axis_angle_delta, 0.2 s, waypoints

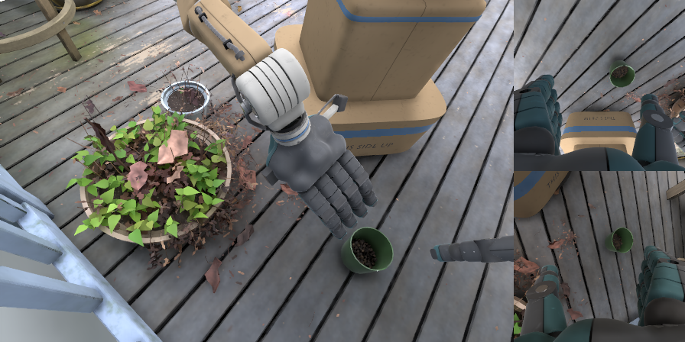R 484 -270 272, 11 44 -89, 82 47 33, 156, tips 0 -96 181, 43 93 184, 14 93 184, -14 93 184, -43 93 184. L 648 -2 321, -20 0 -98, 0 -100 0, 156, tips 0 97 180, 43 -93 183, 14 -93 183, -14 -93 183, -43 -93 183. Camera 708 -452 729, -51 11 -85, 12 99 6

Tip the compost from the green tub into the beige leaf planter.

right position: 0.9 1.9 -1.0; rotation: 0.48 0.13 -0.87 9.1; thumb: 0.0 0.0 0.0; index: 0.0 0.0 0.0; middle: 0.0 0.0 0.0; ring: 0.0 0.0 0.0; little: 0.0 0.0 0.0
left position: 0.0 0.0 0.0
